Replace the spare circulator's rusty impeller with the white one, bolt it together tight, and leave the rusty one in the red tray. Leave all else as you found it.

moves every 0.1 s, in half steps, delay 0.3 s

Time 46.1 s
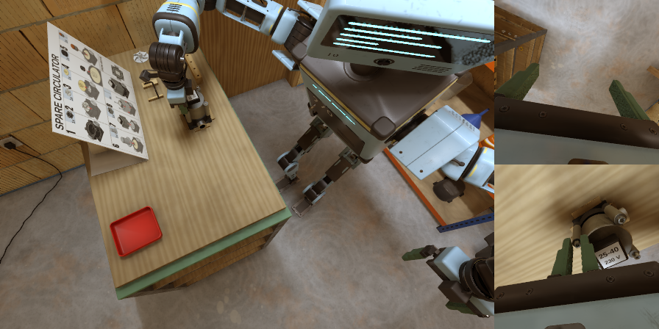C566 R452678377500600500521500598013e471622452 L604657248501600500559500419110e677615272

R502500494502616501500e504484495
R499498502500618500500
R498500506500592500500
R498502506501546498500
hold
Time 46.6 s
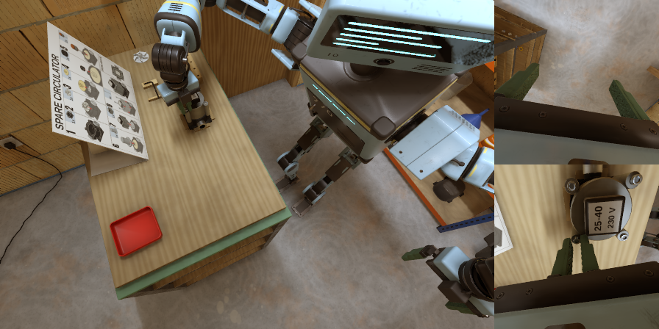C566 R453678376500600500593500538013e471619452 L604657248501600500559500419110e677615272

hold
hold
R500498500499450502486e500500500
R498500499499400502500
R500500500500382500500
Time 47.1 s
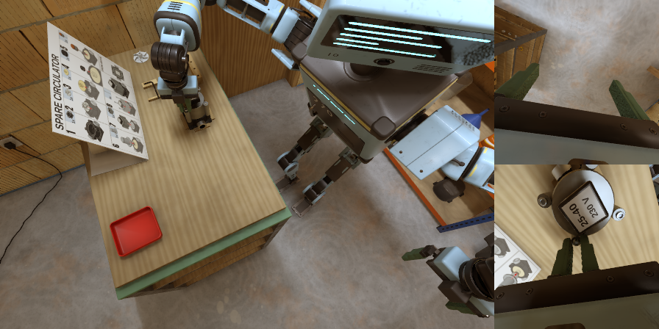C566 R452678377501600500600499508013e471619452 L604657248501600500559500419110e677615272

R500500500501380498500e498508501
R500500500500378500500
R500500500498380499500
R500500500498380499500e498510501
R500500500500380500500
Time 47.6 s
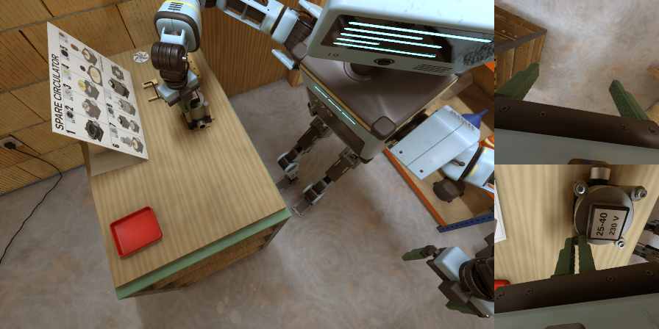C566 R452678377500600500555500584007e471621452 L604657249501600500559500419110e677615272

R500500500500380500500
R500500500500378500500e499504502
R500500500500378500500
R500500500498380499500
R500500500498380499500
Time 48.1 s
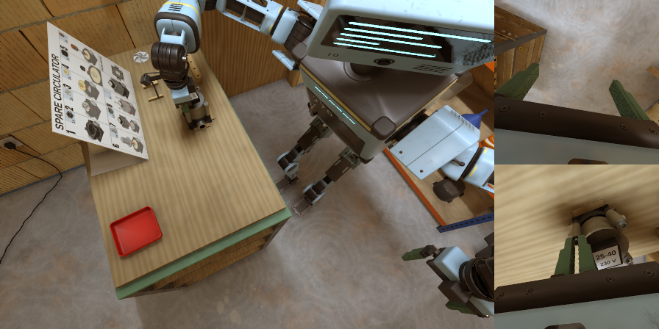C566 R452678377500600500449500586007e470624452 L604657249501600500559500419110e677615272

R500500500500380500500e499504502
R500500500500380500500
R500500500500380500500
R500500500500380500500e499508504
R500500500498378499500
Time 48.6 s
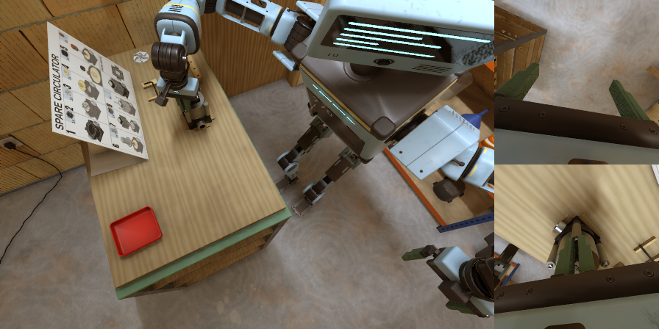C566 R452678377500600500400500491007e469626452 L604657249501600500559500419110e677615272

R500500500498378499500
R500500500500380500500e499504498
R500500500500382500500
R500500500500384500500
R500500500500386500500e499504502
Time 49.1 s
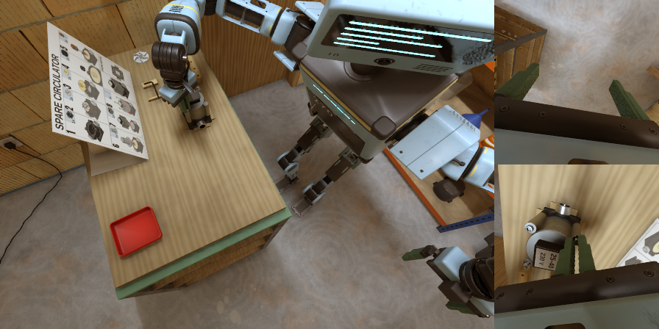C566 R452678377500600499465499406007e469628453 L604657249501600500559500419110e677615272

R500500500500392500510
R496500499500464500506
R494500498500556500500
R496500501500606500500e502488499
R497500503500620500500
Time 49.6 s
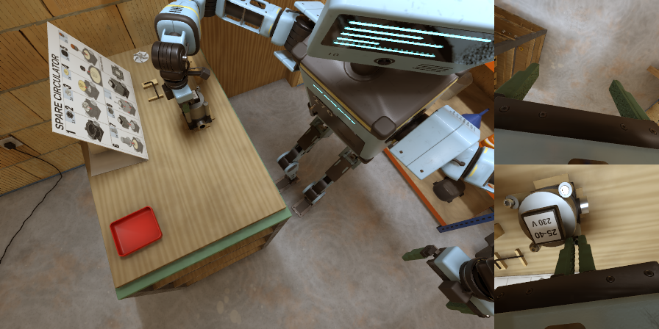C566 R452678377500600500559500419015e469630452 L605657249501600500559500419110e677615272

R501498502500620500500
R506500500500616500500
R507500496500614500500e501490496
R506500494500616500500
R502500492500616500500
